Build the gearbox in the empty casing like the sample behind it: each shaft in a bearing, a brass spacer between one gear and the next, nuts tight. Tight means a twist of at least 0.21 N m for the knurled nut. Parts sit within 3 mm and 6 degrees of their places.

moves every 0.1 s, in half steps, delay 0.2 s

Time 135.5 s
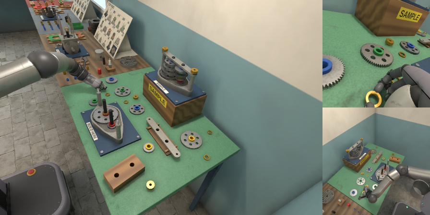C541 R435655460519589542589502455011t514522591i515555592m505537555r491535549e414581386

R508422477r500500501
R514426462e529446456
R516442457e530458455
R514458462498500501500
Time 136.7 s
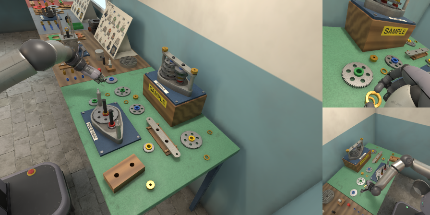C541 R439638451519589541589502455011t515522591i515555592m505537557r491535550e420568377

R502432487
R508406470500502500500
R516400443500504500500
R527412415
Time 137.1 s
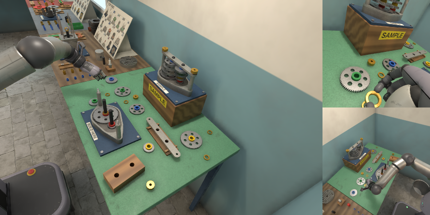C541 R439629449519589541589502455011t515522591i515555592m505537557r491535550e420563373

R534438392500504500500
R538466378501504502500
R541486371501504502500i501496498
R542498368501504502500t499502499
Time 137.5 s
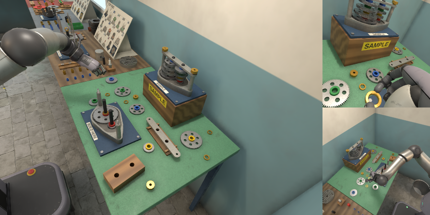C541 R445617433520589541588502453011t515522591i515555592m505537557r491535550e425554356

R541502366500506500500t499503499i501494498m500500499
R540506369t500504499r500500499
R540506369500506500500m500500498
R542506368t500504498i501494497r500501499e500528360
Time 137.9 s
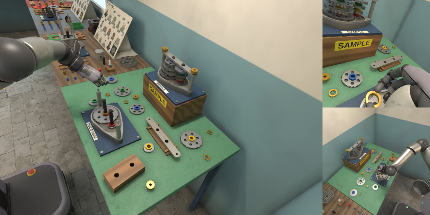C541 R453617408521589541587503451011t514522591i515554592m505537556r491535550e429552334

R539506373501504502500r500501499e493538364
R534510385e486544377
R527516408e484542407
R519524438498502501500e489536436
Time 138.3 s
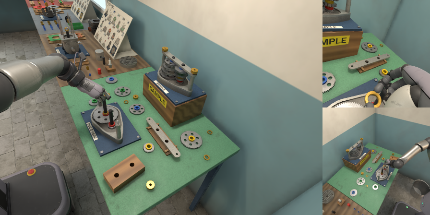C541 R460619389521589541586504449011t514522591i515554592m505537555r491536548e428558311

R510524464
Rt500503498i501496498
Rm500500501r500499501
Rm500500502
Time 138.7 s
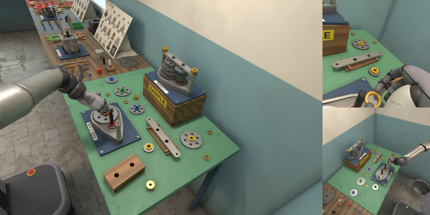C541 R462622380520589541586504449011t514522591i515554592m505537555r491536548e427563303

Rr500499502
Ri500496498
hold
hold
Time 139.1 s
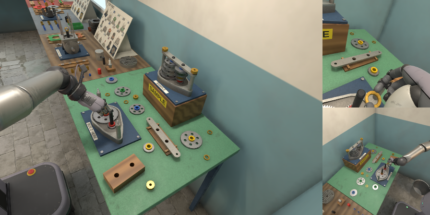C541 R462623380521589541586504448011t514522591i515554592m505537556r491535550e427563303

hold
R499500502
hold
hold
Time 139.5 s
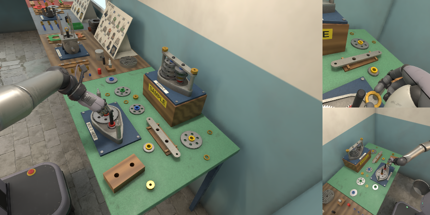C541 R462623380521589541586504448011t514522591i515554592m505537556r491535550e427563303

R499498502
hold
hold
R509498510501502502500
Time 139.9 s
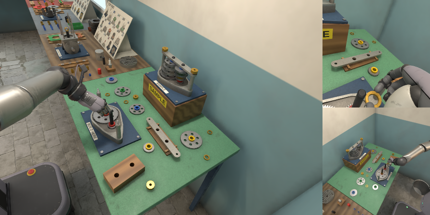C541 R462623381521589541586504448011t514522591i515554592m505537556r491535550e427563303

R520500517502502506500
R525506522
R522512518502500506500
R512518511
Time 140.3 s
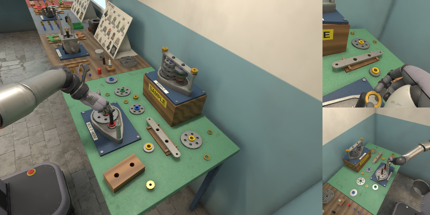C541 R465623383519589541585506448011t514522591i515554592m505537556r491535550e428562305

R506522505
R501538502
R498554501
R498572501
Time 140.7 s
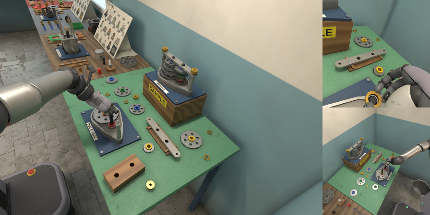C541 R467627384518589541585507448011t514522591i515554592m505537556r491535550e429563307

R496582501
R498576501
R498562501
R498536501
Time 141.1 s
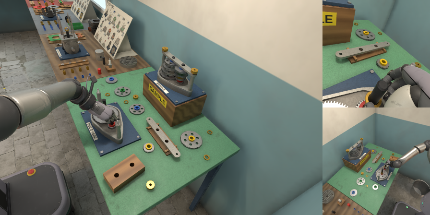C541 R466640384517589541585507448011t514522591i515554592m505537556r491535550e432567311

hold
R498504501
hold
hold
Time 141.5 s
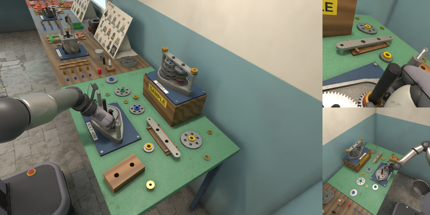C541 R466645384518589541585507448011t514522591i515554592m505537556r491535550e433568313

Rt499501499i500498499
Rt499500500i500499500
Rt500498500i500501500
Rt500497501i500503500
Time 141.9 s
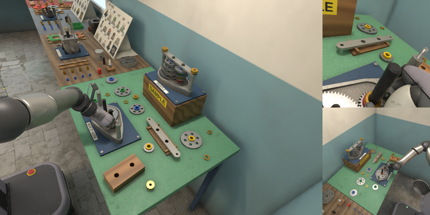C541 R466645384518589541585507448011t514522591i515555592m505537556r491535550e433568313

Rt500495500i500505500
Rt499492501i499509500m500500502r500500501
Rt499495500m500500504r500499503
Rt499497499m500500504r500499504
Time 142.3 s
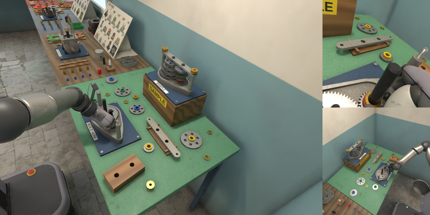C541 R466645384518589541585507448018t514517591i514559592m505537557r491535551e433568313

Rm500500504
Rr500500502
hold
hold
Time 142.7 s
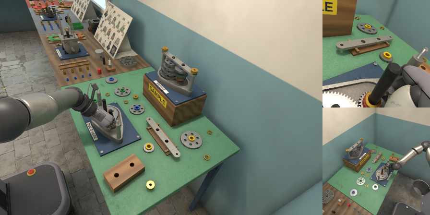C541 R466645384518589541585507448024t513514591i514564592m505537562r491534554e433568313

hold
hold
R498476501t500501500i500498499
R498448501t500504500i500495499m500500498r500500499
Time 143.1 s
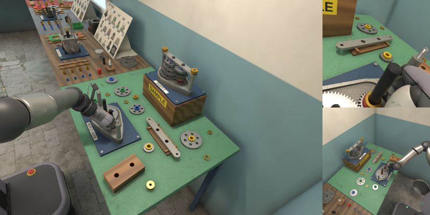C541 R466645384518589541585507448024t513514590i514564592m505537562r491534555e433568313

R498414501t500501500i500499500m500500501r500500501e481476470
R498390501t500503499i500497499m500500499r500500499e475468466
R500374500t501500500i500502500m500500501r500500501e473468464
R506368498500498500500
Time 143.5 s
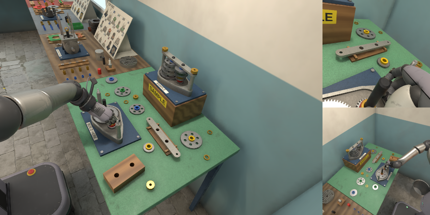C541 R467633384518589542585507448020t513516590i514562591m505537562r491534555e430565309

R527380486499494498500
R553400469499490498500t500499500
R581442451499488496500
R601482440499486496500
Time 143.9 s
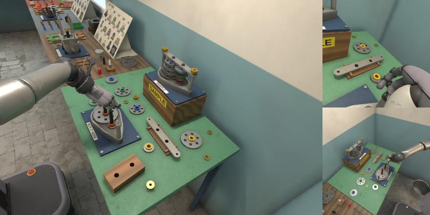C541 R470613382517589542586507450021t514516590i514563591m505537562r491534555e426561302

R610518436499486496500
R610538436499484496500
R602558438499484496500
R592576443499486496500
